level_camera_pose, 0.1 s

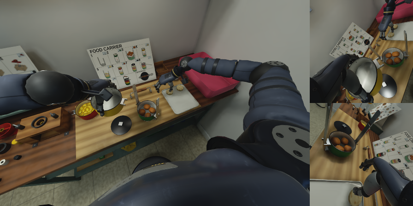R 63 528 460, 1 100 2, -100 1 0, 63, tips 15 8 124, 24 86 126, 6 86 125, -10 40 66, -22 39 59. L -197 358 257, -4 100 3, -13 3 -99, 96, tips 15 20 119, 21 -114 119, 4 -114 122, -13 -110 120, -27 -103 103. Head -19 56. Camera 617, 0 83 56, 100 0 0
R516632365501600502400501500063t500500500i500500500m500500500r500500500l500500500 L451589314496600503487503401096t500500500i500500500m500500500r500500500l500500500 E500500

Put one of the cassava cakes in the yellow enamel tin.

R524636373507599491400507502064t500499500i500501500m500501500 L462584318496600504475502403096t496474505i498529507m501517503r502510503l500499500
